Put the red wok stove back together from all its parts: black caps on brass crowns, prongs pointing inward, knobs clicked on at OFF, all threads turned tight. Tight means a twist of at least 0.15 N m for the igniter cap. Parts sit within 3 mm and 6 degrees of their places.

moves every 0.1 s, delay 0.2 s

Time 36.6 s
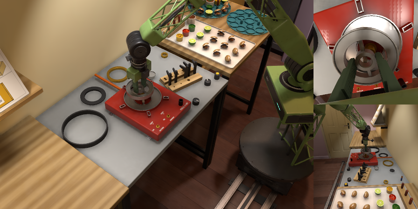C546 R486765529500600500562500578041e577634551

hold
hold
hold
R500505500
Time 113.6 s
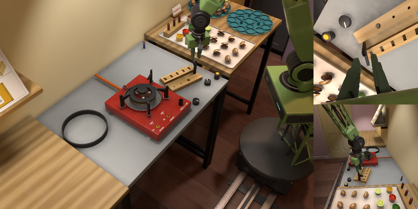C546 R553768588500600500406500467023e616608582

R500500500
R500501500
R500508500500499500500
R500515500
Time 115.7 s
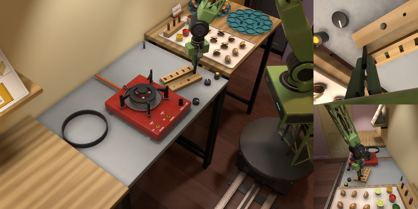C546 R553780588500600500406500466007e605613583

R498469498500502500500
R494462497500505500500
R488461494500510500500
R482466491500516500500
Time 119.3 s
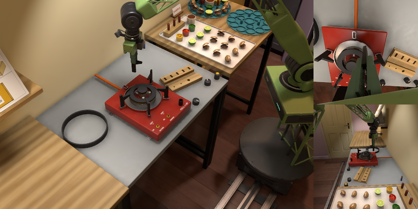C546 R477746551500600500536500593007e580629564

R482526491500516501500
R486530492500513501500
R491525495500507500500
R497518498
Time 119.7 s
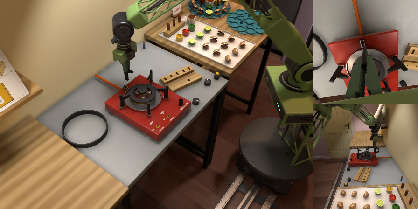C546 R469756547500600500558500581007e570637561

R500508500
hold
hold
hold
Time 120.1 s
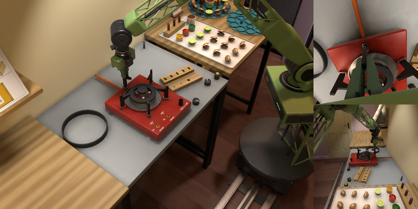C546 R467763546500600500561500579007e566642560

R500504501
R500509501
R500511500499500500500
R500510500
R500508501
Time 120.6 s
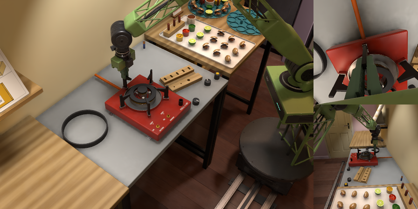C546 R467765546500600500561500579007e565643560

R500505500
R500502500
hold
hold
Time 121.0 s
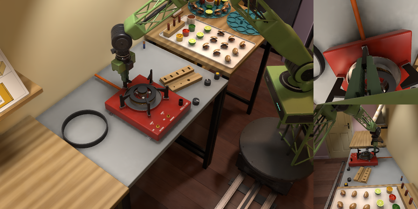C546 R467768546500600499561500579007e564644560

R500501500500500500513
hold
hold
hold
hold
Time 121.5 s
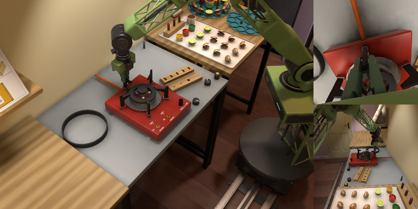C546 R467769546500600499561500579020e564644560

hold
R500491500
R500482500
R498476497
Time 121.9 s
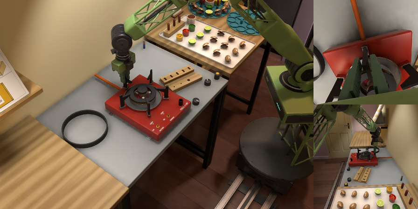C546 R467769546500600499561500579020e564644560

R494476493500500500504
R487482485
R482490478
R475503470
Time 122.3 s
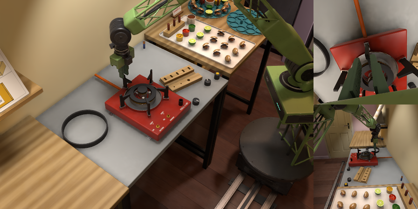C546 R466759545500600499561500579020e566641560

R471512465
R470521463
R471526465
R473531467
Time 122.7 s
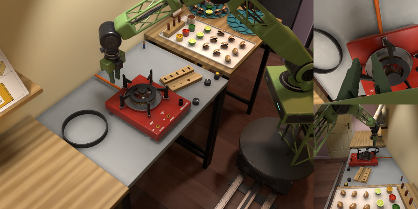C546 R455759532500600499561500579024e559650553

R476535470
R481537476
R485536482
R492528491
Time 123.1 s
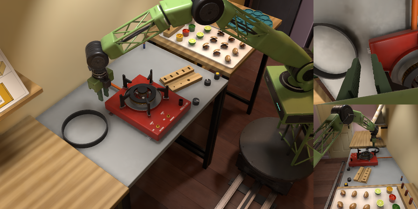C546 R445770519501600500561500579024e547667543

R497518497
R500508499
hold
hold
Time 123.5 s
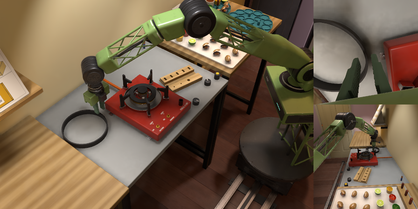C546 R439785513500600499561500579024e542676540

hold
R500507501
R500514501
R500518501
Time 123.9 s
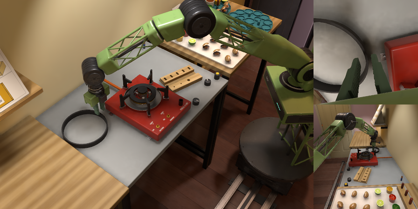C546 R439786512500600499561500579024e542676539

R500517500
R500514500
R500509500
R500504500
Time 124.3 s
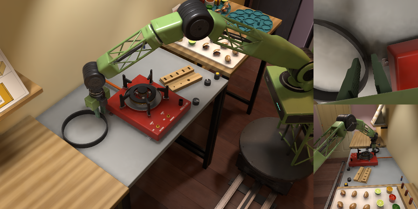C546 R439793513500600499561500579024e540679539

hold
hold
R500500500501500500476
hold
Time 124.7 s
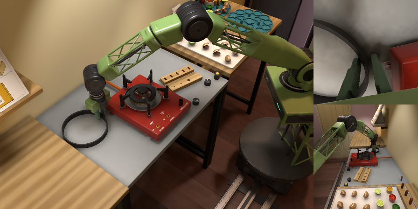C546 R439795513500600499561500579024e539681539

hold
hold
hold
hold
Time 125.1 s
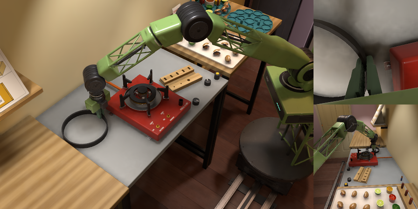C546 R439795513500600500561500579006e539681539

R500500500500500500500
hold
hold
R500490500
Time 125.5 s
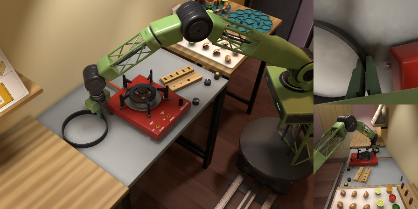C546 R439795513500600500562500579006e539681539

R500479500
R500464499
R499453500
R501448501
